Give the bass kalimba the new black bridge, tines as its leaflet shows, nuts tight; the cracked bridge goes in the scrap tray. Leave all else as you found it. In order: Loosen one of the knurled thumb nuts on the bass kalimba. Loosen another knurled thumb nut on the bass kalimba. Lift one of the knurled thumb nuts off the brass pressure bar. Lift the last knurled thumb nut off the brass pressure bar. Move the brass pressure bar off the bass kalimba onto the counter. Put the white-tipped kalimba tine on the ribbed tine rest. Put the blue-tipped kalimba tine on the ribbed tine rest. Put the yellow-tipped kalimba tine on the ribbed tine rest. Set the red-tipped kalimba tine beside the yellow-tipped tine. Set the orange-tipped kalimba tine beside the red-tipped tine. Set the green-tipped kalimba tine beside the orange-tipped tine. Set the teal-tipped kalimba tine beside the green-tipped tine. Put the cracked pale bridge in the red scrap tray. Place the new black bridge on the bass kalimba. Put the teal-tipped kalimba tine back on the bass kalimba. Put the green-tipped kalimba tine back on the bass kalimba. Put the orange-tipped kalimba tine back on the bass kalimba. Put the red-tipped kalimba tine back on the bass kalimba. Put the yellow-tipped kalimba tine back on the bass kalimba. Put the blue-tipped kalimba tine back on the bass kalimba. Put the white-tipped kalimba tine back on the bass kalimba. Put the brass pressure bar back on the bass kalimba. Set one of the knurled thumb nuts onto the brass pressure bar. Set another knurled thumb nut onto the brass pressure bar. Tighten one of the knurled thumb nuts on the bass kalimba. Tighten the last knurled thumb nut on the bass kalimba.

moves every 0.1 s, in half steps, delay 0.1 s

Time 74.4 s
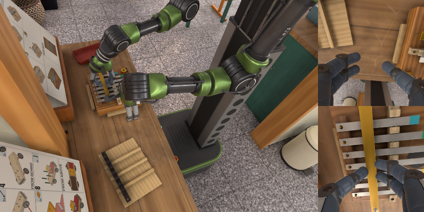C553 R459681406501600500593499538010t500487645i512514646m488514646e541619470 L490670365500600501463499593035t500527646i512475647m488474646e579619373

R502480501
R502480501
R502482501
R502484501
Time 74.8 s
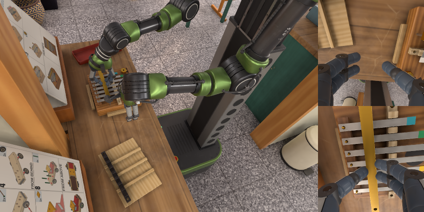C553 R459679406501600500593499538010t500487645i512514646m488514646e541619470 L490670365500600501463499593035t500527646i512475647m488474646e579619373

hold
hold
hold
hold
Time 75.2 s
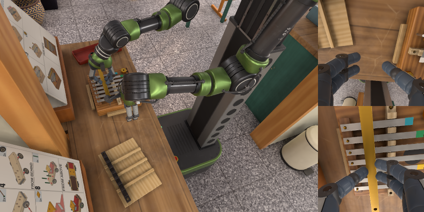C553 R459677406501600500593499538010t500487645i512514646m488514646e541619470 L490670365500600501463499593035t500527646i512475647m488474646e579619373

R502486504
R501476508500504500500
R498474516500514500500
R498480523502524501500
R497488535502536501500
